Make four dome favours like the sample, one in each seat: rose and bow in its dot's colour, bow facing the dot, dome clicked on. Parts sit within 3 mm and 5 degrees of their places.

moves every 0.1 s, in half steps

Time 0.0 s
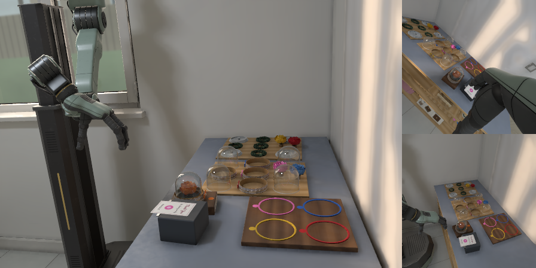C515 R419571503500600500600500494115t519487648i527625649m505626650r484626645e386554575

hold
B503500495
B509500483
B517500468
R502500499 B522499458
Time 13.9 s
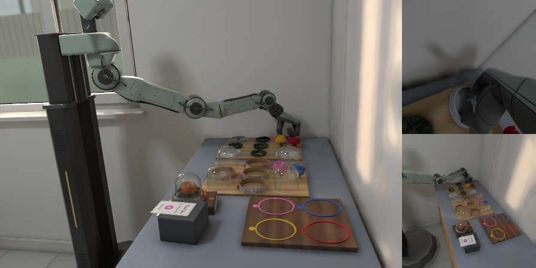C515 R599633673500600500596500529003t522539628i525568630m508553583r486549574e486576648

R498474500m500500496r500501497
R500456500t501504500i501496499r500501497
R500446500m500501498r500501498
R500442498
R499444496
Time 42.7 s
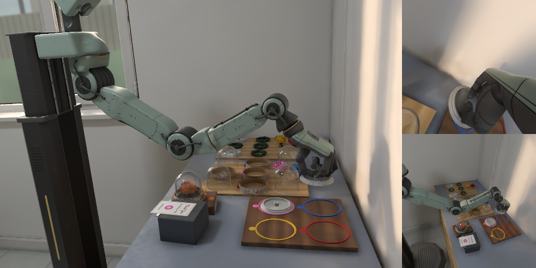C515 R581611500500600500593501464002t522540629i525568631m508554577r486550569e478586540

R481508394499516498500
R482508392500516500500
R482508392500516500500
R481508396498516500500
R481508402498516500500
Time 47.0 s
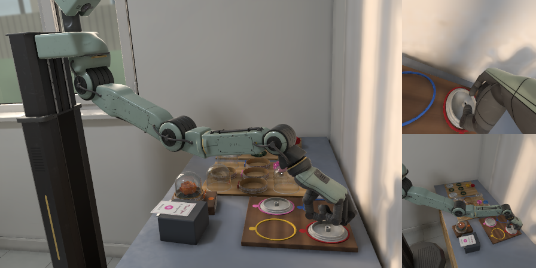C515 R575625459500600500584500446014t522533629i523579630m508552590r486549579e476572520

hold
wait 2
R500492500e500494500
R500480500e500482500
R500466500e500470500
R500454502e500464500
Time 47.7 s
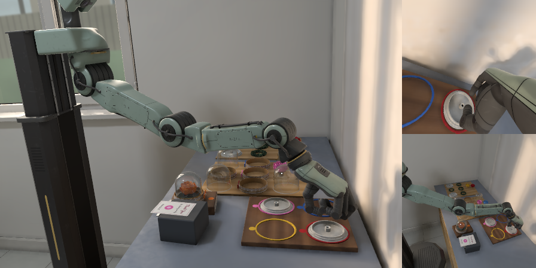C515 R575620459500600500584500446014t522533629i523579630m508552590r486549579e476568520

R500452502e500462500
R500458500e500462500
R500468500e500464500
R500466500e500464500
R500466500e500464500
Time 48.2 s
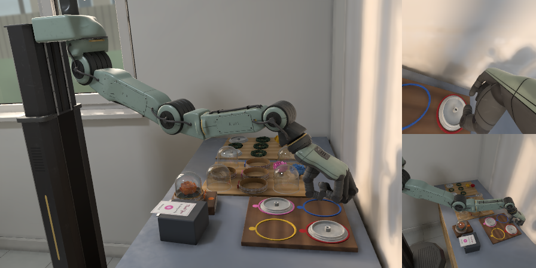C515 R575608459500600500584500446014t522533629i523579630m508552590r486549579e476558520

R500464500e500464500
R498464500e500464500
R500462500e500462500
R500464500e500462500
R500464500e500462500
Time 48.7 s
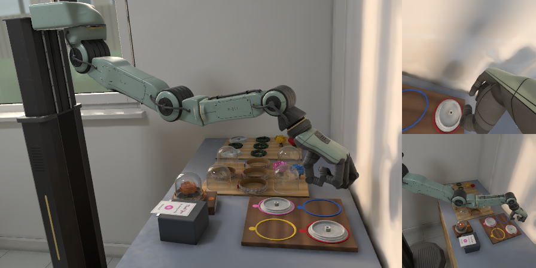C515 R575599459500600500584500446014t522533629i523579630m508552590r486549579e476548520

R500468500e500462500
R500478500e500468500
Re500482500
hold
hold
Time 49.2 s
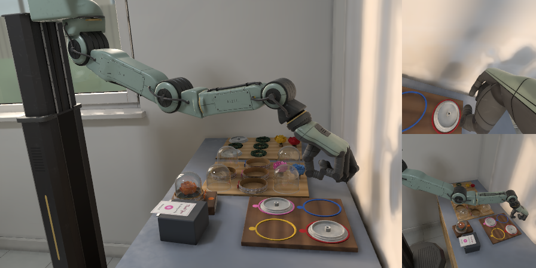C515 R575595459500600500584500446014t522533629i523579630m508552590r486549579e476541520

R500498500
hold
R499498504
R496500517500498500500
R489504534500494500500
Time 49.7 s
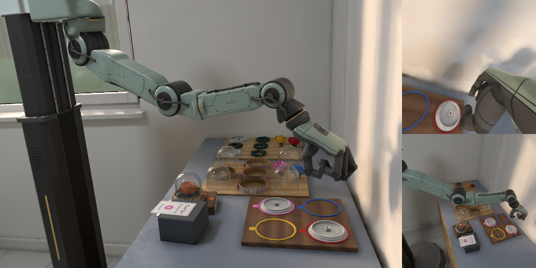C515 R574595461500600500585500447014t522533629i523579630m508552590r486549579e475544521

R484506554500492500500
R483506568500490500500
R479508581500488500500
R475512591502486500500
R473512598501484502500
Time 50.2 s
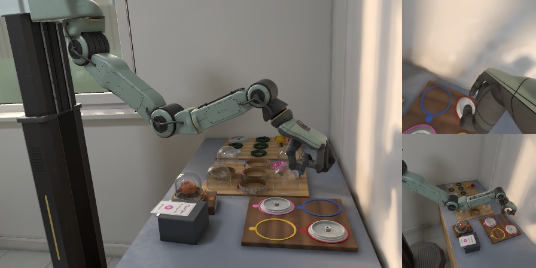C515 R569597480501600499589499455014t522533629i523579630m508552590r486549579e468563532

R472512602501484502500
R472512604502484500500
R472512602502484500500
R472512602501484502500
R472512604501482502500
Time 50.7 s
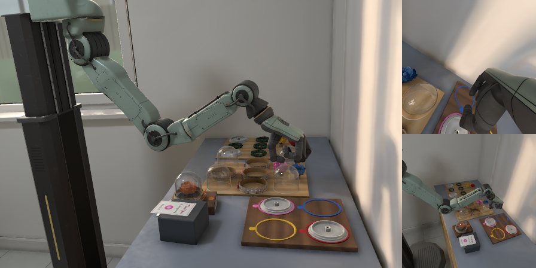C515 R560600511501600499596499470014t522533629i523579630m508552590r486549579e459579545

R472512604501482502500
R472512602501484502500
R472512604502484500500
R474512605502484500500
R474512605501484502500
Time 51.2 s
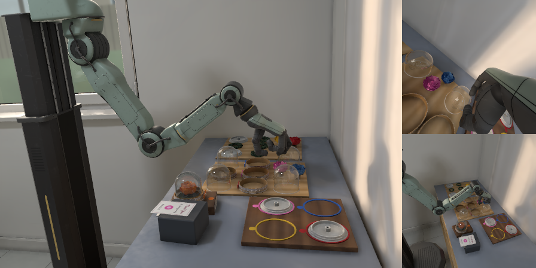C515 R552603539501600499599499486014t522533629i523579630m508552590r486549579e450588558

R472510602501484502500
R472512602502484500500
R472512602502484500500
R472512602502484500500
R472510602502484500500
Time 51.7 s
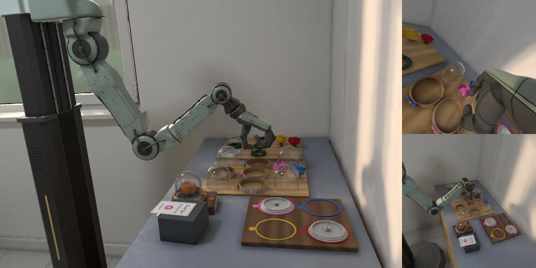C515 R544606568501600499600499501014t522533629i523579630m508552590r486549579e442594569

R472510602501484502500
R473512600501484502500
R473512600502484500500
R472512602502484500500
R472510602502484500500
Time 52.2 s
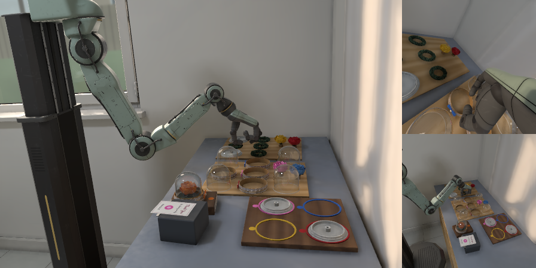C515 R536610596500600500599500516014t522533629i523579630m508552590r486549579e435597577

R472512602502484500500
R473512600500484500500
R471510600500484500500
R470510602502484500500
R473512600502484500500
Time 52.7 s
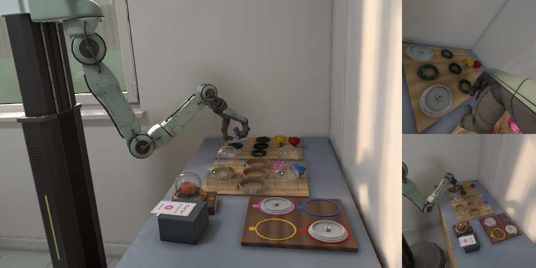C515 R529613625500600499595500531014t522533629i523579630m508552590r486549579e431598585

R476516587502486500500
R481524567502488500500
R489530543502492500500
R496534517
R499526504
